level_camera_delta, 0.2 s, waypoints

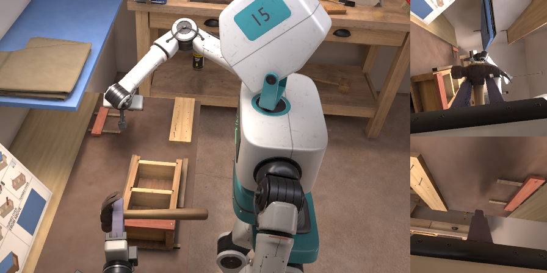R -210 1026 1301, 4 71 70, -100 1 5, 0. L -160 888 716, -12 0 99, 0 -100 0, 33. Base. Camera 1974, 4 66 75, 100 -6 0

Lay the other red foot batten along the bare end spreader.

R494541507500499500500 L500499500500500500469 B499500500
